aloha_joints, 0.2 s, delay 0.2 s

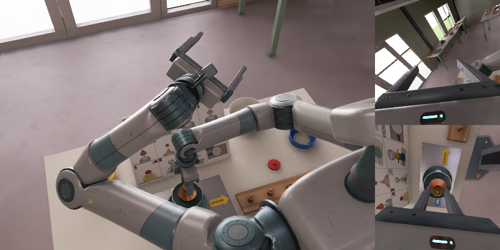R joints 63 -4 -90 83 64 -89 5, 499 159 959, 0 0 -100, -99 13 0, 44. L joints 70 35 -26 144 -115 79 17, 506 55 1521, 61 -77 -20, -76 -50 -41, 128. Torso joints 917. Camera -117 435 2130, 58 -26 -77, -43 -90 -2
[1.214, 0.618, -0.449, 2.520, -2.006, 1.370, 0.293, 1.00, 1.108, -0.072, -1.572, 1.444, 1.109, -1.549, 0.084, 0.35, 0.917]

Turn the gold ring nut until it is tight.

[1.213, 0.618, -0.448, 2.520, -2.006, 1.370, 0.293, 1.00, 1.189, -0.078, -1.679, 1.443, 1.198, -1.458, -0.872, 0.35, 0.918]
